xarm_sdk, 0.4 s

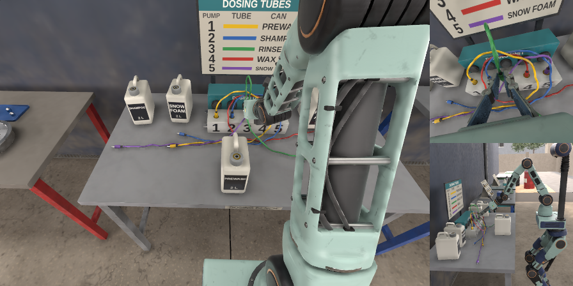R 629 21 950, 80 9 -60, 11 -99 1, 13. Base. Camera -2 137 1450, 66 2 -75, 3 -100 0
arm.set_servo_cartesian([629.2, 20.7, 950.3, 179.1, -53.2, 7.2])
arm.set_gripper_position(83)
base.move(0.0, 0.0, 0.0)

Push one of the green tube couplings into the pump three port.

arm.set_servo_cartesian([665.6, 10.7, 905.3, 180.3, -55.7, 10.6])
arm.set_gripper_position(0)
